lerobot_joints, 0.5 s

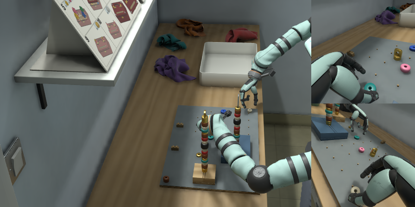R joints 35 115 -35 124 152 -32 -14, 448 -290 51, -20 38 -90, 88 48 0, 24, tips 13 14 104, 13 65 105, 5 37 63. L joints 85 35 -52 83 94 -61 55, 609 -74 50, -30 -49 -82, -86 52 0, 27, tips 13 -12 104, 13 -67 106, 5 -36 62. Torso joints 98. Base. Camera 516 1463 1176, 17 -83 -54, -98 -16 -5
{"right_j1.pos": 35.3, "right_j2.pos": 114.9, "right_j3.pos": -35.1, "right_j4.pos": 123.9, "right_j5.pos": 151.7, "right_j6.pos": -31.9, "right_j7.pos": -13.7, "right_grip.pos": 30, "right_thumb_x.pos": 12.8, "right_thumb_y.pos": 14.0, "right_thumb_z.pos": 104.4, "right_index_x.pos": 12.9, "right_index_y.pos": 64.5, "right_index_z.pos": 105.3, "right_middle_x.pos": 5.0, "right_middle_y.pos": 36.7, "right_middle_z.pos": 62.5, "left_j1.pos": 84.6, "left_j2.pos": 34.7, "left_j3.pos": -52.4, "left_j4.pos": 83.4, "left_j5.pos": 94.0, "left_j6.pos": -60.5, "left_j7.pos": 55.1, "left_grip.pos": 34, "left_thumb_x.pos": 12.6, "left_thumb_y.pos": -11.8, "left_thumb_z.pos": 104.4, "left_index_x.pos": 12.9, "left_index_y.pos": -67.2, "left_index_z.pos": 105.6, "left_middle_x.pos": 5.4, "left_middle_y.pos": -36.5, "left_middle_z.pos": 61.9, "t1.pos": 98.0, "forward.pos": 0.0, "left.pos": 0.0, "turn_left.pos": 0.0}

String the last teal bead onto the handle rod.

{"right_j1.pos": 35.3, "right_j2.pos": 114.9, "right_j3.pos": -35.1, "right_j4.pos": 123.8, "right_j5.pos": 151.7, "right_j6.pos": -31.9, "right_j7.pos": -13.7, "right_grip.pos": 30, "right_thumb_x.pos": 12.9, "right_thumb_y.pos": 13.7, "right_thumb_z.pos": 104.4, "right_index_x.pos": 12.9, "right_index_y.pos": 65.0, "right_index_z.pos": 105.3, "right_middle_x.pos": 5.0, "right_middle_y.pos": 36.8, "right_middle_z.pos": 62.0, "left_j1.pos": 82.5, "left_j2.pos": 33.7, "left_j3.pos": -52.8, "left_j4.pos": 82.7, "left_j5.pos": 92.1, "left_j6.pos": -58.7, "left_j7.pos": 53.4, "left_grip.pos": 23, "left_thumb_x.pos": 12.6, "left_thumb_y.pos": -18.0, "left_thumb_z.pos": 104.4, "left_index_x.pos": 12.9, "left_index_y.pos": -59.7, "left_index_z.pos": 105.7, "left_middle_x.pos": 5.4, "left_middle_y.pos": -36.5, "left_middle_z.pos": 62.0, "t1.pos": 97.9, "forward.pos": 0.0, "left.pos": 0.0, "turn_left.pos": 0.0}
